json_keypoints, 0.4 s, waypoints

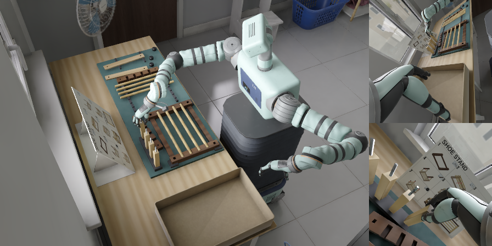R 649 -98 153, 0 0 -100, 100 3 0, 17, tips 12 28 106, 18 58 108, 3 57 108. L 299 464 281, 0 0 -100, -76 64 0, 81, tips 13 10 103, 18 -89 104, 3 -90 105. Base. Camera 952 994 1489, -28 -58 -76, -91 42 1
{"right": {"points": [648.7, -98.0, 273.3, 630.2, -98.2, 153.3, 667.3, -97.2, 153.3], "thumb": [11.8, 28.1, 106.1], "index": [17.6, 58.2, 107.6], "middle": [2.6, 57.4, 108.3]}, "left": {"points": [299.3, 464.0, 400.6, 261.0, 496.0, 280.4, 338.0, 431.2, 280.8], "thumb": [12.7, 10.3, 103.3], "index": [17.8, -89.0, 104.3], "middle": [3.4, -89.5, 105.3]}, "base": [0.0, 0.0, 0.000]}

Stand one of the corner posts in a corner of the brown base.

{"right": {"points": [610.6, -152.4, 300.0, 598.5, -153.1, 180.0, 622.0, -152.7, 179.9], "thumb": [12.4, 43.4, 101.3], "index": [17.2, 51.0, 106.2], "middle": [3.1, 50.4, 106.4]}, "left": {"points": [298.5, 463.9, 400.7, 260.3, 495.9, 280.5, 337.7, 431.6, 280.9]}, "base": [0.2, 0.4, 0.000]}
